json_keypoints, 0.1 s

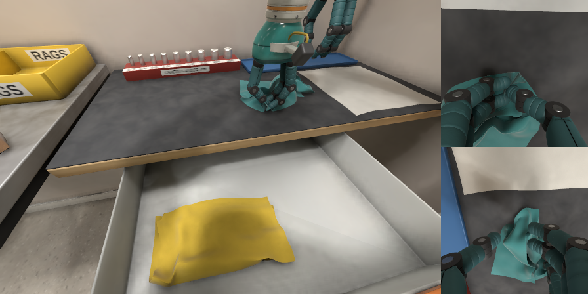R 545 -324 937, 0 -1 -100, -100 1 0, 34, tips 0 -26 146, 12 25 146, -12 24 147. L 463 -180 854, -2 -1 -100, 2 100 -1, 0, tips 0 -2 142, 12 -13 144, -12 -12 144. Base. Head -12 48. Camera 185 -16 1040, 65 -14 -74, -21 -98 0
{"right": {"points": [545.2, -322.5, 1056.9, 571.7, -323.8, 936.9, 518.1, -323.5, 937.0], "thumb": [0.0, -26.1, 145.5], "index": [11.5, 24.8, 146.4], "middle": [-11.5, 24.3, 146.8]}, "left": {"points": [465.4, -179.1, 974.4, 463.6, -170.2, 854.3, 463.1, -190.2, 854.5], "thumb": [0.0, -2.3, 142.1], "index": [11.5, -13.0, 144.4], "middle": [-11.5, -12.0, 144.0]}, "base": [0.0, 0.0, 0.000], "head": [-0.209, 0.839]}

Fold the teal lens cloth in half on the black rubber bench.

{"right": {"points": [545.6, -322.8, 1057.0, 572.1, -324.1, 936.9, 518.6, -323.8, 937.1], "thumb": [0.0, -26.1, 145.4], "index": [11.5, 24.9, 146.3], "middle": [-11.5, 24.3, 146.7]}, "left": {"points": [465.5, -178.6, 971.3, 463.8, -169.1, 851.3, 463.3, -189.1, 851.4], "thumb": [0.0, -26.1, 124.2], "index": [11.5, 9.3, 133.9], "middle": [-11.5, 7.2, 135.1]}, "base": [-0.1, 0.0, 0.000], "head": [-0.208, 0.840]}
